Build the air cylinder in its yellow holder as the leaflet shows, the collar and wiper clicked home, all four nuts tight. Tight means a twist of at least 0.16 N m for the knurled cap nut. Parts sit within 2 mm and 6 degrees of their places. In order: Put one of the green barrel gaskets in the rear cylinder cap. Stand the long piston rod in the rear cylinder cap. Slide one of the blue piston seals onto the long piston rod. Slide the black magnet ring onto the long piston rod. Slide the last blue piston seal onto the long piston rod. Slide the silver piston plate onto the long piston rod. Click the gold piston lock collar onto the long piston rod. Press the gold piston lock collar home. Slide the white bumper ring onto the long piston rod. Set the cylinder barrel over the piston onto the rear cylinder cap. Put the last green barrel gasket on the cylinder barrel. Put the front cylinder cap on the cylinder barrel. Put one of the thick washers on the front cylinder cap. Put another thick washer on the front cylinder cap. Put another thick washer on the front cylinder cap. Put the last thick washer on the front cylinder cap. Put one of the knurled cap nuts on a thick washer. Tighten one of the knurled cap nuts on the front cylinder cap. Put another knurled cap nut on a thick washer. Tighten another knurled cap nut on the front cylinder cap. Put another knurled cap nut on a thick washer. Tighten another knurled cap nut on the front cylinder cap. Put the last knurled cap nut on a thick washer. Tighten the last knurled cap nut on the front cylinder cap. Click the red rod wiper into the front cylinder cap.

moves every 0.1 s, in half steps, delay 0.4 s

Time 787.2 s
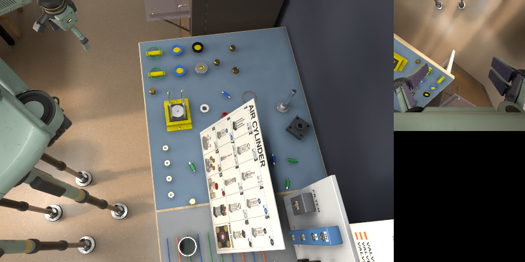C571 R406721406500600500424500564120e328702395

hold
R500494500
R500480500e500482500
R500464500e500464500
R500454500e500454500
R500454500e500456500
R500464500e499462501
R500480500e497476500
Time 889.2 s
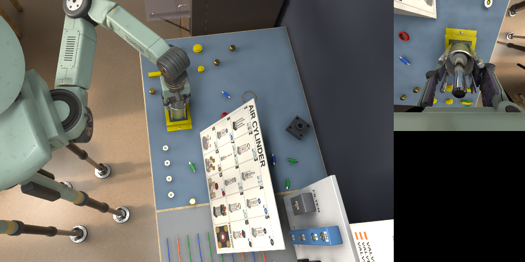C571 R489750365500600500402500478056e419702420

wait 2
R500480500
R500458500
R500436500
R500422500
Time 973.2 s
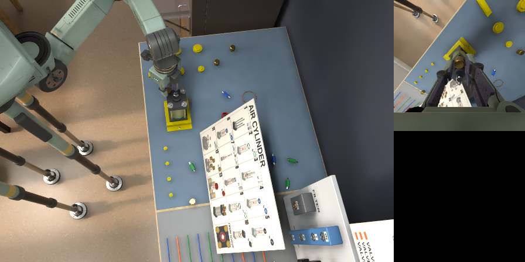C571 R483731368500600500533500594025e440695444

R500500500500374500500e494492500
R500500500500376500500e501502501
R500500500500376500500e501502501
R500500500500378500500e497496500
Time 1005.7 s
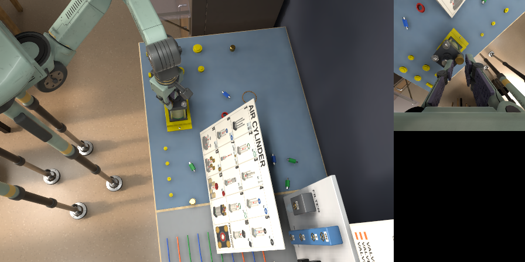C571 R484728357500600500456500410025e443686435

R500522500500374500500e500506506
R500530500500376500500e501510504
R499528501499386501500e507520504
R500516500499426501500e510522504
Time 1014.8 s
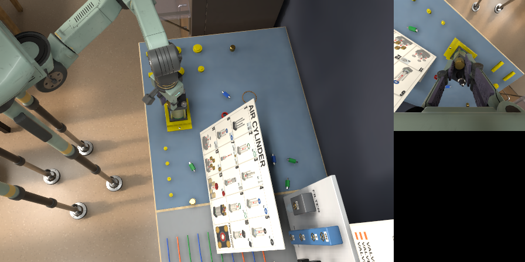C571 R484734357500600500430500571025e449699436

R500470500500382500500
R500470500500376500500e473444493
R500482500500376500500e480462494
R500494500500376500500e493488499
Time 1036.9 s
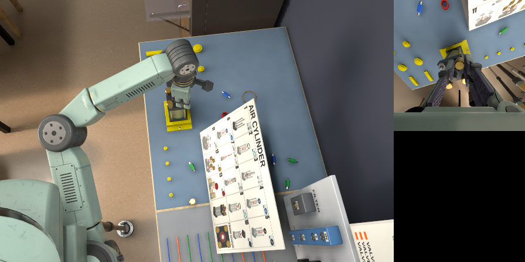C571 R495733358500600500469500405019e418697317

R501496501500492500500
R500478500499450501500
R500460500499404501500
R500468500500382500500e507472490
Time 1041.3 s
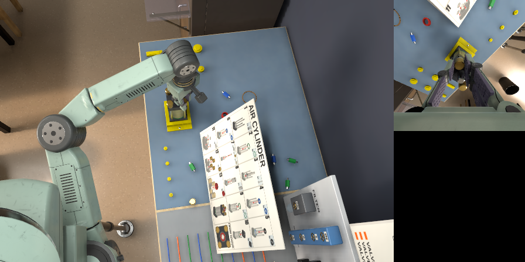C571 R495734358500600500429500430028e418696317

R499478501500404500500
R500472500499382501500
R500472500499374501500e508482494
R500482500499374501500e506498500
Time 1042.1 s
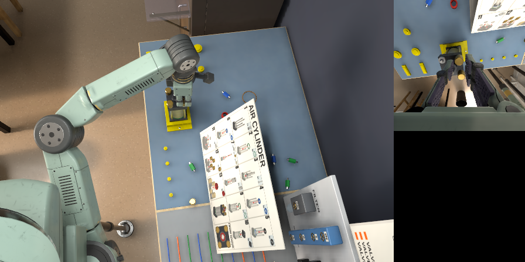C571 R495728358500600499522499402025e420691315

R500500500499374499500e497502500
R500500500500376500500e500500500
R500502500499376501500e500500500
R500512500499376501500e499502501
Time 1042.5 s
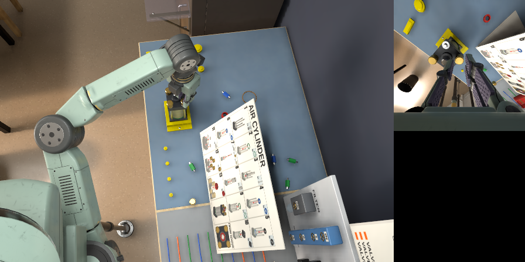C571 R495728358500600499594500467025e420691315

R500524500500376500500e493508501
R500530500500378500500e493510501
R500528500500382500500e493502499
R500516500500426500500
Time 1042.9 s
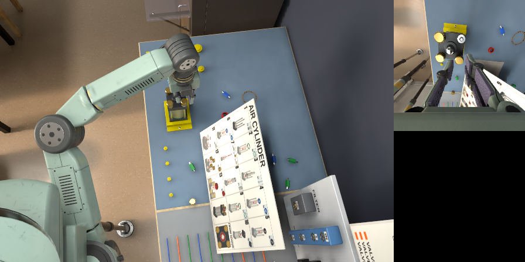C571 R495729358500600499590500544025e419691315

R499506499500470500488
R500500500500498500500
R500500500500506500500
R500498500500506500500
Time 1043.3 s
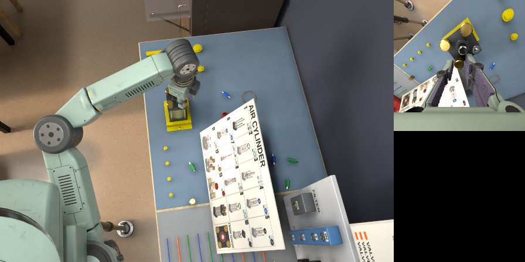C571 R495734358500600500536500593025e418692315

hold
hold
hold
hold
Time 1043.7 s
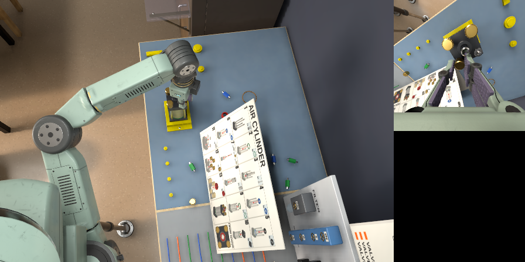C571 R495734358500600500536500593020e418692315

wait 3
R500496500500550500500
R500496500500600500500
R500496500500620500500
R500496500500620500500
R500496500500622497500
R500496500500622497500e500508503
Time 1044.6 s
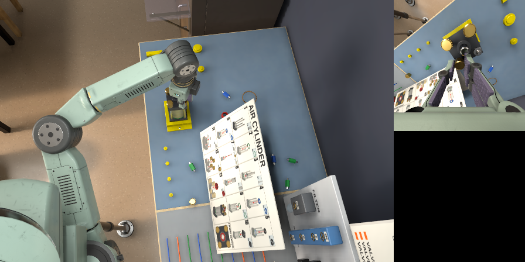C571 R495734358500600500566500575020e418694316

R500496500501624499500e500498500
R500496500501624499500
R500496500500626500500e501502501
R500496500500622500500e499492496
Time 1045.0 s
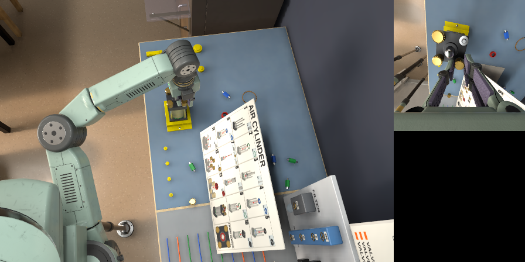C571 R495734358500600499600500509020e418698318

R500496500500620500500
R500496500500622500500e501506501
R500496500499624499500e500494497
R499496499499624499500
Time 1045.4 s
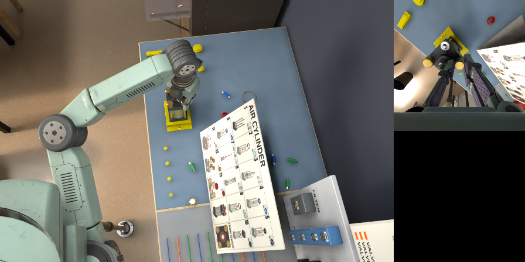C571 R495734358500600500569500427020e418697318

R499496499501624499500e500498500
R501496499501614499500e500490497
R500496500500574500500
R499496499500530500515
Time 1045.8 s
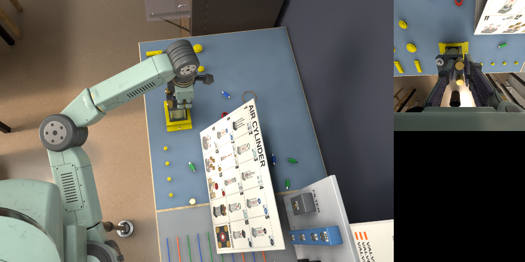C571 R495734358500600499476499403020e419698318

R499496499500506500505
hold
hold
R500500500499490501500
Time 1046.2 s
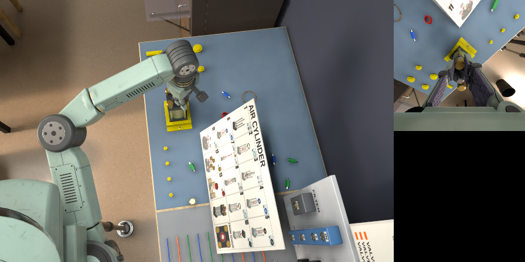C571 R495734358500600500429500430021e418697317

R500490500499450501500
R500478500500404500500
R500472500500380500500
R500472500500374500500e506476491
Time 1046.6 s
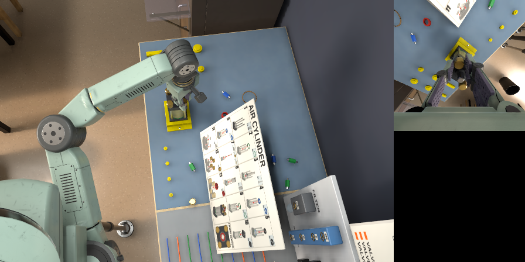C571 R495734358500600500430500428025e418697317

R501482501500376500500e504488496
R501494501500378500500e503498500
R499500501499376501500e501502501
R500500500499374501500e500506503
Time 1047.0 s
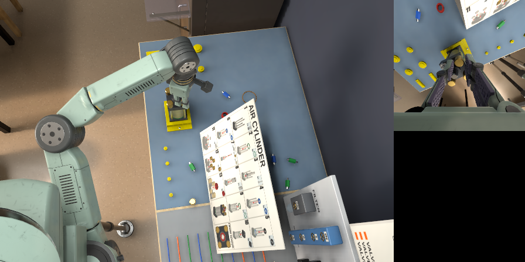C571 R495728358500600500501500400025e419691315

R500500500500376500500e499502501
R500500500500376500500e499498499
R499500499499378501500e500500500
R500502500499374501500e500500500
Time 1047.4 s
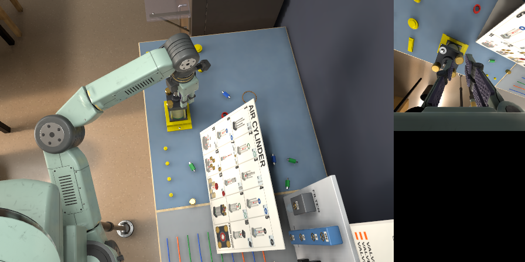C571 R495728358500600499571499429025e420691316

R500512500499374501500
R500524500500374500500e494502500
R500528500501376501500e493516504
R500528500499386501500e494512503
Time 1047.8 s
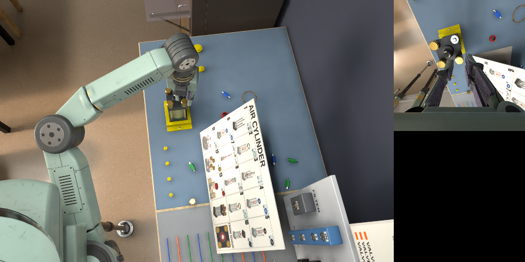C571 R495728358500600499599500510025e419691315

R500518500500426500500e497502500
R500506500500470500488
R500500500500500500500
R500498500500508500500
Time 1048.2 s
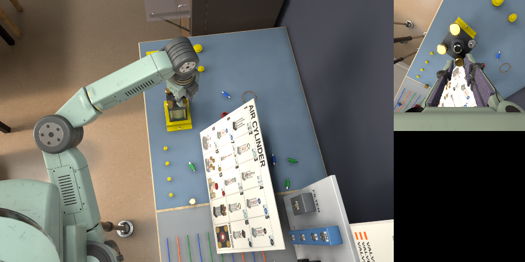C571 R495732358500600500554500584025e418692316

R500500500
hold
R500500500500502500492
hold
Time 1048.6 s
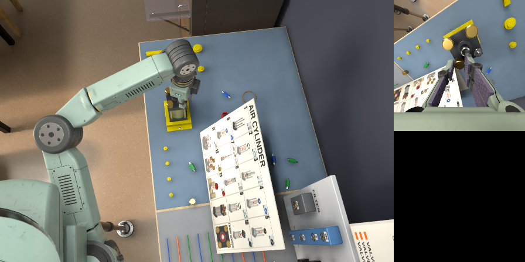C571 R495734358500600499535500594020e418692316

hold
hold
hold
hold
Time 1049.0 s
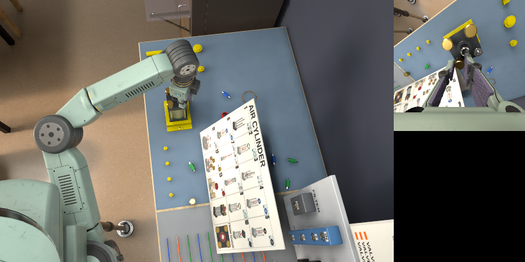C571 R495734358500600500537500593020e418692316

R500502500
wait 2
R500502500500548500500
R500502500500598500500
R500502500500622500500
R500502500499626499500
R500502500499624499500
R500502500500624497500e499502501
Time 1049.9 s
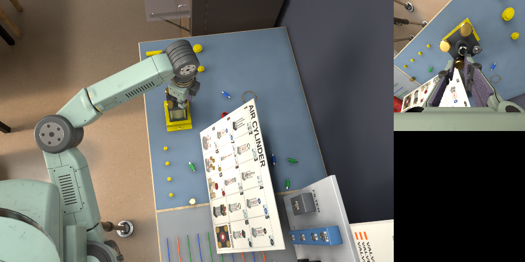C571 R495734358500600500565500576019e418694316

R500500500501624499500
R500500500501622499500
R500500500500624500500e499498499
R500500500500624500500
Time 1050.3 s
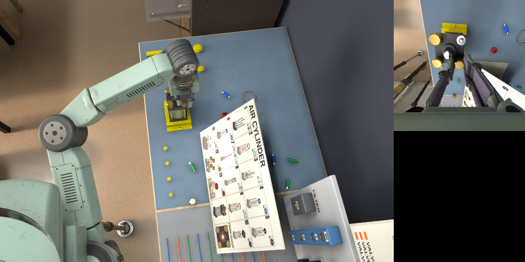C571 R495734358500600499599500486019e418698318

R500500500500622500500
R500500500500624500500e497498497
R499500499500620500500e499488496
R499500499500624500500
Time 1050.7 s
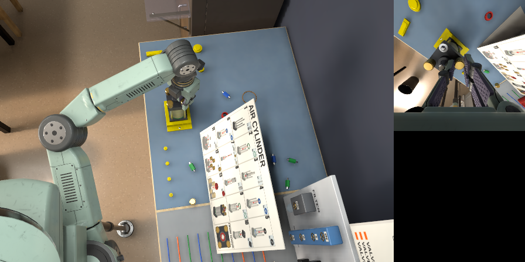C571 R495734358500600500551500414019e418698318

R500500500500626500500e497496497
R500500500499616499500
R499500499500574500500
R500500500500528500515
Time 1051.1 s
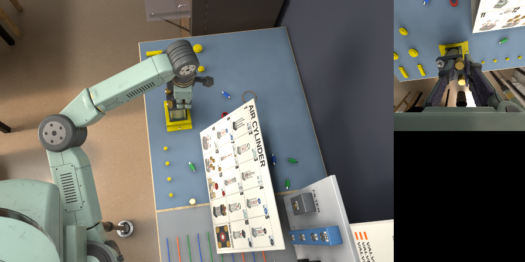C571 R495734358500600500477500403019e419698318

R499500499500504500505
hold
R500500500
R501498501500492500500
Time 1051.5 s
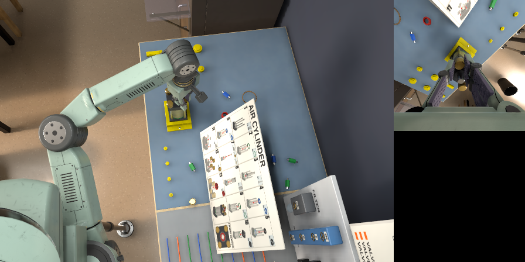C571 R495734358500600500429500430023e419698318

R501488501500450500500
R500478500500404500500e501464487
R500470500500382500500
R499470501500378500500e506468489
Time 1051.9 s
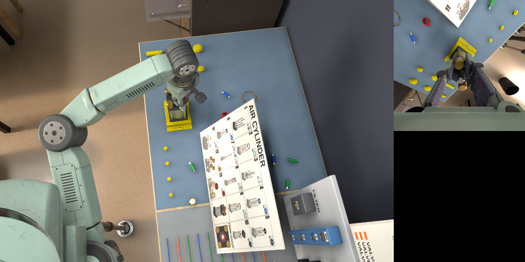C571 R495734358500600499430500428025e419698318

R499482501499374501500e504488496
R500494500499374501500e503498500
R501500499500374500500e500500500
R500500500500374500500e499498499
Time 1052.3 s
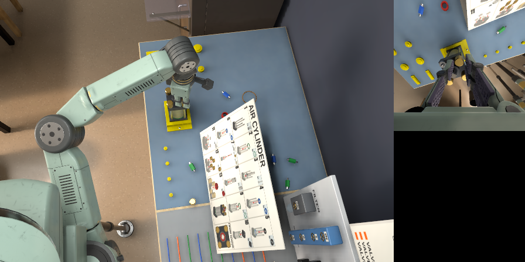C571 R495728358500600500511500401025e419691315

R500500500500378500500e500500500
R500500500499376501500e501502501
R500500500499378501500e500506503
R500502500500376500500
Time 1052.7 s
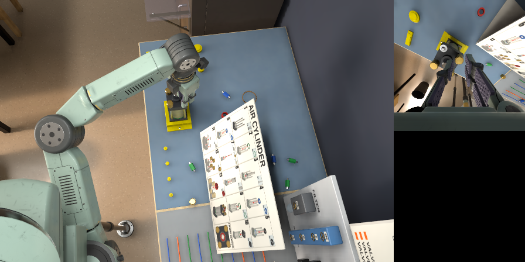C571 R495728358500600499585499447025e419691315

R500514500500374500500e496500499
R500524500499376501500e497502500
R500530500499374501500e494512503
R500528500499384501500e493516504
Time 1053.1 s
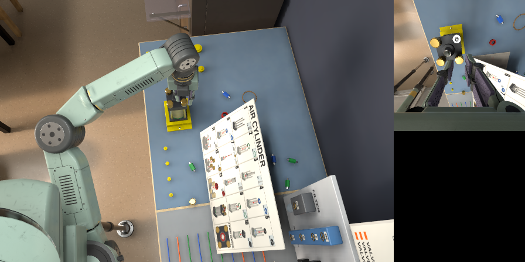C571 R495728358501600500597500523025e419690315

R499518499500426500500e496512504
R500506500500472500488e499504501
R500500500500500500500
R500500500500508500500
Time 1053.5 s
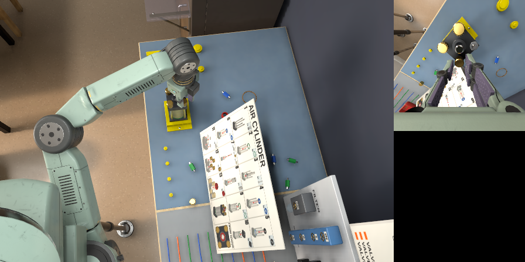C571 R495733358500600499545500589025e418693316

hold
hold
R500500500500500500492
hold
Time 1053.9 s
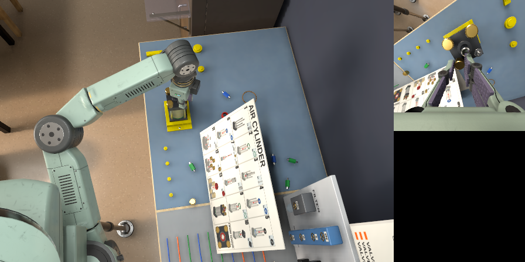C571 R495734358500600499536500593020e418693316

hold
R500500500500550500500
R500500500500600500500
R500500500501622499500
R500500500501620499500
R500500500501624499500e501508504
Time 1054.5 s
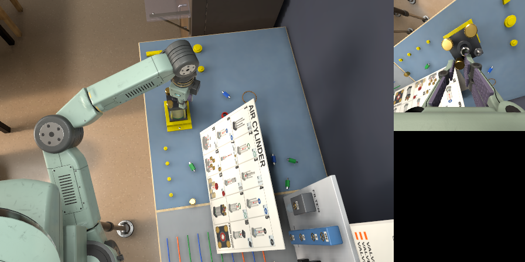C571 R495734358500600499547500588019e418694316

R500500500500622500500e500498500
R500500500500624500500
R500500500499624499500e500502500
R500500500499624499500e497498497
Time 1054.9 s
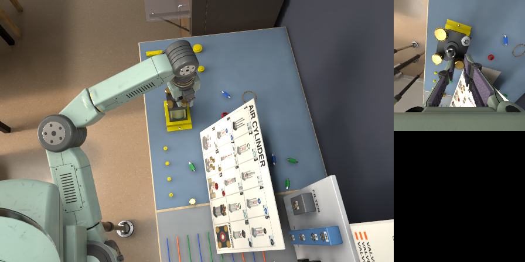C571 R495734358500600500598500519019e418698318

R500500500501624499500
R500500500501624499500e499504501
R500500500500624500500e501494499
R500500500500622500500
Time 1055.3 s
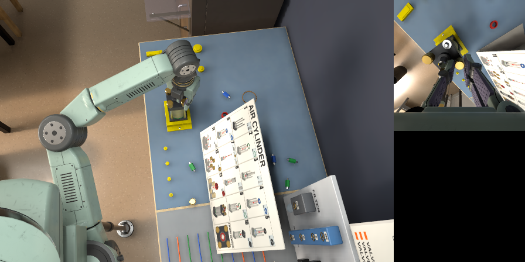C571 R495734358500600499577500436019e418697318

R500500500500624500500e503506503
R500498500500624500500e501494499
R499498499500616500500
R499498499500572500500
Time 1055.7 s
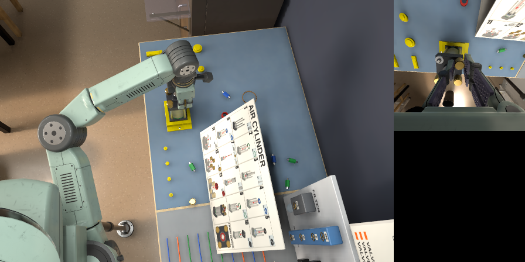C571 R495734358500600500499500400019e418698318

R500498500500528500515
R500498500500504500505
hold
hold
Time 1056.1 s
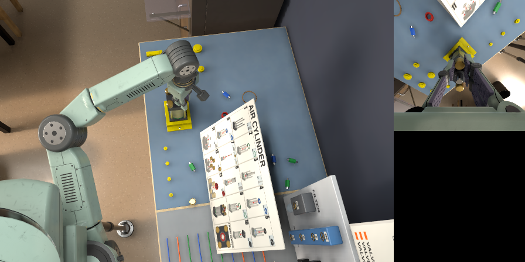C571 R495734358500600500430500428019e418699318

R500500500500492500500
R500488500500450500500
R500476500500406500500
R500470500500382500500
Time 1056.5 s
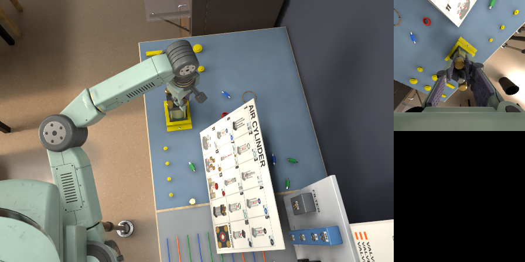C571 R495734358500600500429500429025e418699318

R500472500499378501500
R500482500499376501500e506476491
R500492500500374500500e500492497
R500500500500376500500e497502500
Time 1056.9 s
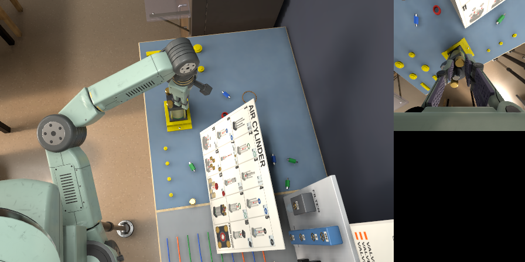C571 R495730358500600500478500402025e419694316

R500500500500374500500e497502500
R500500500500374500500e500502500
R500500500500376500500e499498499
R500500500499374501500e503498500
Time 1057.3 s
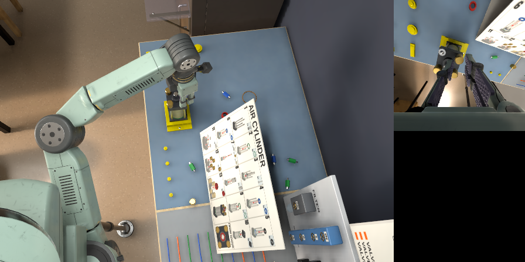C571 R495728358500600500571500429025e420691315

R500502500499374501500e500500500
R500514500500376500500e496504501
R500524500500374500500e492506500
R500530500500376500500e492500497
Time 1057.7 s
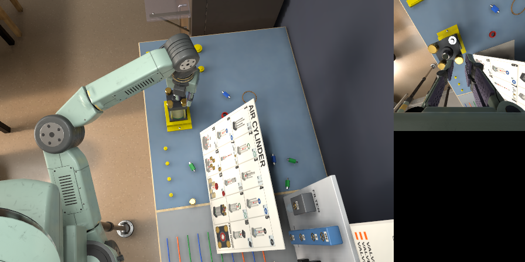C571 R495728358500600499600500500025e420691315

R499530499499384501500e494504500
R499518499499426501500e496506501
R500508500500470500484
R501500501500498500500
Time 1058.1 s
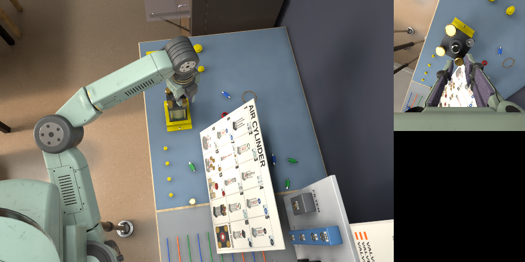C571 R495732358500600500562500578025e418691315

R500500500500508500500
hold
hold
hold
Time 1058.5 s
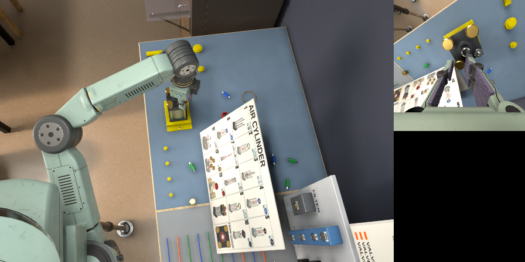C571 R495734358500600499534501594020e418692315

hold
R500500500500550500500
R500500500500600500500
R500500500501620499500
R500500500501622499500
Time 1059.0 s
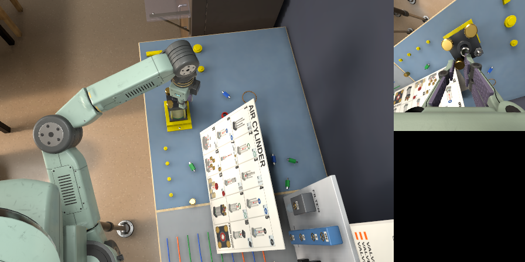C571 R495734358500600499536500593019e418692315

R500500500501624499500
R500500500499624499500e503504503
R500500500499626499500
R500500500500626500500
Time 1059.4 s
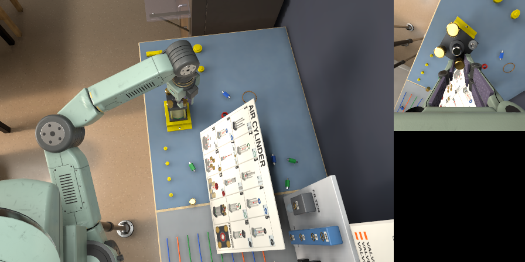C571 R495735358500600500591500541019e418696317

R500500500501622499500e499496499
R500500500501624499500
R500500500501626499500e501502501
R500500500500626500500e501498499
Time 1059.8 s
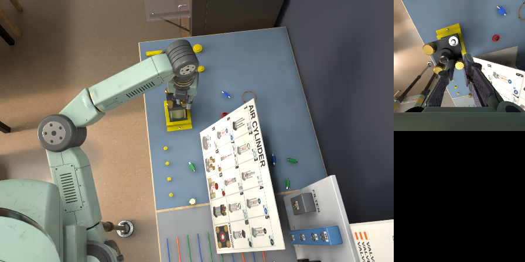C571 R495734358500600499589500455020e418699318

R500500500500622500500e500492497
R500500500500624500500
R500500500500626500500e501504501
R500500500500616500500e500494497
